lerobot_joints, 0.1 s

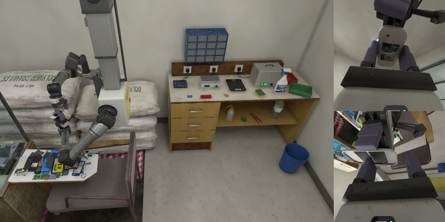R joints 98 21 -82 110 108 -79 119, 403 35 1063, -13 31 -94, -50 -84 -21, 68. L joints 51 25 -82 101 54 93 46, 429 59 1043, 0 0 100, 86 -50 0, 50. Torso joints 264. Base. Camera -300 1356 2156, -5 -75 -66, -100 6 0
{"right_j1.pos": 98.2, "right_j2.pos": 21.2, "right_j3.pos": -82.2, "right_j4.pos": 110.2, "right_j5.pos": 108.5, "right_j6.pos": -79.3, "right_j7.pos": 119.0, "right_grip.pos": 72, "left_j1.pos": 51.2, "left_j2.pos": 25.0, "left_j3.pos": -82.3, "left_j4.pos": 100.9, "left_j5.pos": 54.1, "left_j6.pos": 92.7, "left_j7.pos": 46.0, "left_grip.pos": 53, "t1.pos": 264.1, "forward.pos": 0.0, "left.pos": 0.0, "turn_left.pos": 0.0}

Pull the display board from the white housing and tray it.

{"right_j1.pos": 98.2, "right_j2.pos": 20.6, "right_j3.pos": -82.2, "right_j4.pos": 109.6, "right_j5.pos": 108.4, "right_j6.pos": -79.3, "right_j7.pos": 118.9, "right_grip.pos": 72, "left_j1.pos": 51.2, "left_j2.pos": 25.0, "left_j3.pos": -82.3, "left_j4.pos": 100.9, "left_j5.pos": 54.1, "left_j6.pos": 92.7, "left_j7.pos": 45.9, "left_grip.pos": 42, "t1.pos": 264.0, "forward.pos": 0.0, "left.pos": 0.0, "turn_left.pos": 0.0}
